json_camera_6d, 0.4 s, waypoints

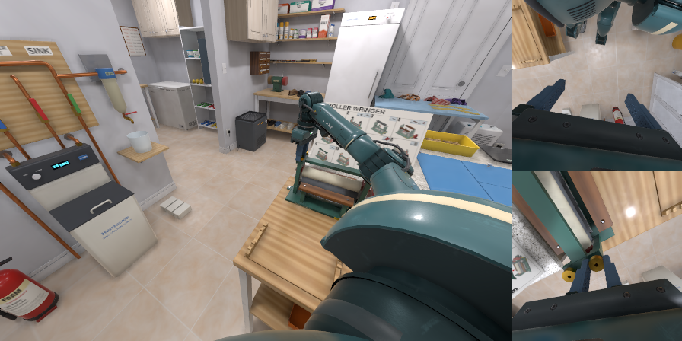R 181 -56 685, 0 82 57, -71 41 -58, 24. L -241 71 66, 0 82 57, -78 35 -51, 110. Base. Head -39 34. Camera 543, 0 -82 -57
{"right": {"position": [0.181, -0.056, 0.685], "rotation": [0.708, 0.406, -0.578, -0.706, 0.405, -0.581], "gripper": 0.024}, "left": {"position": [-0.241, 0.071, 0.066], "rotation": [0.624, 0.442, -0.644, -0.781, 0.354, -0.514], "gripper": 0.110}, "base": [0.000, 0.000, 0.000], "head": [-0.674, 0.601]}

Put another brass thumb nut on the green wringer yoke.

{"right": {"position": [0.182, -0.056, 0.685], "rotation": [0.708, 0.406, -0.578, -0.706, 0.405, -0.581], "gripper": 0.039}, "left": {"position": [-0.241, 0.071, 0.066], "rotation": [0.624, 0.442, -0.644, -0.781, 0.354, -0.514], "gripper": 0.110}, "base": [0.000, 0.000, 0.000], "head": [-0.674, 0.601]}
